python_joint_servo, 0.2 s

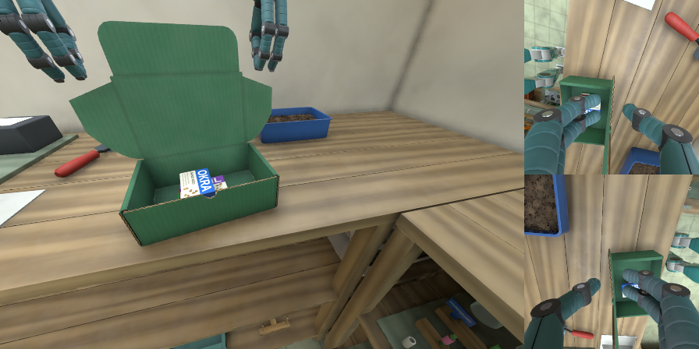R joints 103 52 -82 69 108 -88 -140, 567 -179 237, -2 10 -99, -100 1 2, 27, tips 0 -23 146, 12 22 146, -12 21 146. L joints 96 42 -64 68 94 -97 -129, 562 115 234, -2 -8 -100, 100 7 -2, 28, tips 0 23 146, 12 -22 146, -12 -22 147. Torso joints 477. Base. Head -21 34. Camera 190 -32 249, 77 -30 -56, -36 -93 0
right.servo_j([1.805, 0.902, -1.426, 1.205, 1.885, -1.537, -2.449])
right.gripper.move(0.027)
right.move_thumb(0.000, -0.023, 0.146)
right.move_index(0.012, 0.022, 0.146)
right.move_middle(-0.012, 0.021, 0.146)
left.servo_j([1.681, 0.727, -1.118, 1.183, 1.642, -1.691, -2.249])
left.gripper.move(0.028)
left.move_thumb(0.000, 0.023, 0.146)
left.move_index(0.012, -0.022, 0.146)
left.move_middle(-0.012, -0.022, 0.147)
torso.move(0.477)
base.move(0.000, 0.000, 0.000)
head.move(-0.370, 0.597)

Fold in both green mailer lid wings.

right.servo_j([1.768, 0.899, -1.426, 1.212, 1.864, -1.509, -2.478])
right.gripper.move(0.028)
right.move_thumb(0.000, -0.023, 0.145)
right.move_middle(-0.012, 0.022, 0.146)
left.servo_j([1.647, 0.722, -1.123, 1.201, 1.622, -1.660, -2.229])
left.move_thumb(0.000, 0.023, 0.145)
left.move_index(0.012, -0.022, 0.147)
